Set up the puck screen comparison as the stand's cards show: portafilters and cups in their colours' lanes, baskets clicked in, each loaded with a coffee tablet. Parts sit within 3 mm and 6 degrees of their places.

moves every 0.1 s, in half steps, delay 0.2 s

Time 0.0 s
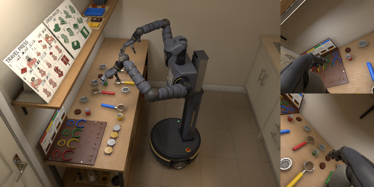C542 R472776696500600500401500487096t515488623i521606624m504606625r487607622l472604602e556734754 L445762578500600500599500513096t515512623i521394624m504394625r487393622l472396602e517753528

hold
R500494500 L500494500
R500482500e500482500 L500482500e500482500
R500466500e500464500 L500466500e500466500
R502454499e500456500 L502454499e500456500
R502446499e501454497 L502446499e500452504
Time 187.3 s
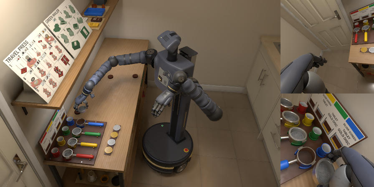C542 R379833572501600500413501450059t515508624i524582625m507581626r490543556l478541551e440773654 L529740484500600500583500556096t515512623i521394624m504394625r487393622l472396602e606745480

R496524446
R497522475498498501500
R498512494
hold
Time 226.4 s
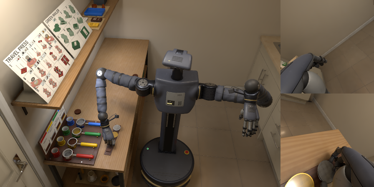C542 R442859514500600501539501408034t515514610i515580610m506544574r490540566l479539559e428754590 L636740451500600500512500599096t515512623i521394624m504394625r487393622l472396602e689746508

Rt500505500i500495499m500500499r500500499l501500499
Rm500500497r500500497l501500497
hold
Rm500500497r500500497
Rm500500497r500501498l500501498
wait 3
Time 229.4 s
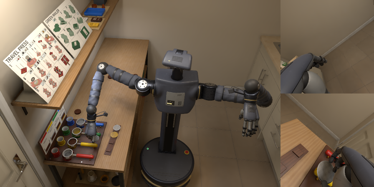C542 R410839506501600501490501401031t515516610i515578610m506544569r490541561l479540555e430744591 L636740451500600500512500599096t515512623i521394624m504394625r487393622l472396602e689746508

R398500479501540502500
R393500483501540502500
R395502493501538502500
R409502520501536502500
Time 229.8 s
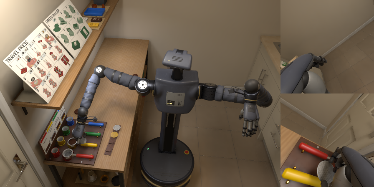C542 R387839501501600501461501408031t515516610i515578610m506544569r490541561l479540555e426746582 L636740451500600500512500599096t515512623i521394624m504394625r487393622l472396602e689746508

R429508544499532503500
R457520544499522503500
R481528529500512500500
R494522513
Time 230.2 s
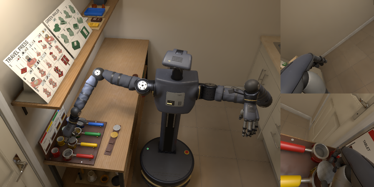C542 R372842508500600500440500420031t515516610i515578610m506544569r490541561l479540555e425747579 L636740451500600500512500599096t515512623i521394624m504394625r487393622l472396602e689746508

hold
R500500500501500502500
hold
hold
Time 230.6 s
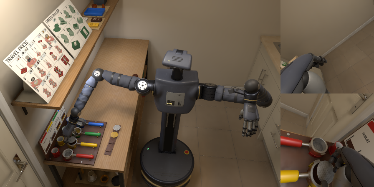C542 R371844509500600500440500420031t515516610i515578610m506544569r490541561l479540555e424747578 L636740451500600500512500599096t515512623i521394624m504394625r487393622l472396602e689746508

R501508502
R498516501
R498518501
R500514500
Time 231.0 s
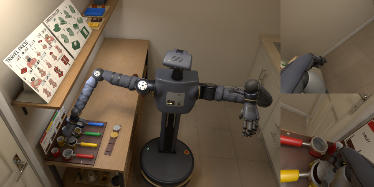C542 R371846509500600501440500420031t515516610i515578610m506544569r490541561l479540555e424748578 L636740451500600500512500599096t515512623i521394624m504394625r487393622l472396602e689746508

R502512499t501503499i500498500
R501512502
R500508500
hold
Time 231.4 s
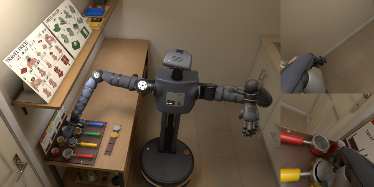C542 R371848510500600501440500420030t515516609i515579610m506544569r490541561l479540555e424749576 L636740451500600500512500599096t515512623i521394624m504394625r487393622l472396602e689746508

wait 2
Rt500501500i500498500
R501498502t499500500i500499500
Rt500498502i500502502
R500498500t500498504i500503505
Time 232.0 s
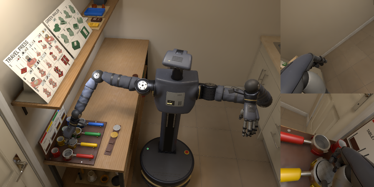C542 R371849509500600501440500420031t516516609i515579611m506544569r490541561l479540555e424749576 L636740451500600500512500599096t515512623i521394624m504394625r487393622l472396602e689746508

Rt500497505i500503504m500500501r500500501l500500501
Rt500497503m500500503r500500502l500500502
Ri500503501
R500502500i500503501l500499501
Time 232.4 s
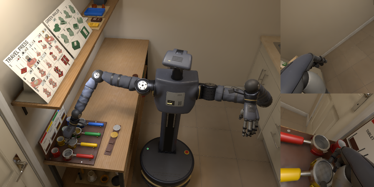C542 R371848509500600500440500420034t515514614i515580614m506544569r491541561l479540556e424749576 L636740451500600500512500599096t515512623i521394624m504394625r487393622l472396602e689746508

R500500500t499498501
R500498500i499503501
R500492500t500498500
R500484500t500499500i499501500
